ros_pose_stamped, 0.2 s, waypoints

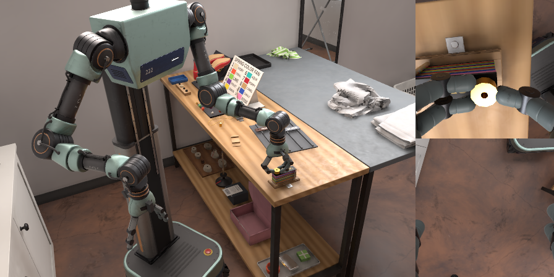R 347 -385 146, 0 0 -100, 0 100 0, 126, tips 0 -75 146, 12 74 147, -12 74 147. L 490 202 60, 1 0 -100, -62 -78 0, 18, tips 0 19 130, 12 -16 130, -12 -16 130. Base. Camera 1056 -907 976, -55 66 -51, 79 60 -7
right_pose: {position: {x: 0.3468, y: -0.3851, z: 0.1457}, orientation: {x: 0.000, y: -1.000, z: -0.001, w: 0.001}}
right_gripper: {position: 0.1261}
right_thumb: {thumb_x: 0.0000, thumb_y: -0.0749, thumb_z: 0.1456}
right_index: {index_x: 0.0115, index_y: 0.0737, index_z: 0.1467}
right_middle: {middle_x: -0.0115, middle_y: 0.0737, middle_z: 0.1467}
left_pose: {position: {x: 0.4905, y: 0.2015, z: 0.0597}, orientation: {x: -0.944, y: 0.329, z: -0.002, w: 0.002}}
left_gripper: {position: 0.0175}
left_thumb: {thumb_x: 0.0000, thumb_y: 0.0186, thumb_z: 0.1297}
left_index: {index_x: 0.0115, index_y: -0.0163, index_z: 0.1302}
left_middle: {middle_x: -0.0115, middle_y: -0.0158, middle_z: 0.1302}
base: {forward: 0.0000, left: 0.0000, turn_left: 0.000}

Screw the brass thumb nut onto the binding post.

right_pose: {position: {x: 0.3468, y: -0.3853, z: 0.1456}, orientation: {x: 0.000, y: -1.000, z: 0.000, w: 0.001}}
right_index: {index_x: 0.0115, index_y: 0.0736, index_z: 0.1468}
right_middle: {middle_x: -0.0115, middle_y: 0.0736, middle_z: 0.1468}
left_pose: {position: {x: 0.4898, y: 0.2022, z: 0.0588}, orientation: {x: -0.832, y: 0.555, z: -0.002, w: 0.002}}
left_gripper: {position: 0.0029}
left_thumb: {thumb_x: 0.0000, thumb_y: 0.0120, thumb_z: 0.1268}
left_index: {index_x: 0.0115, index_y: -0.0086, index_z: 0.1264}
left_middle: {middle_x: -0.0115, middle_y: -0.0098, middle_z: 0.1270}
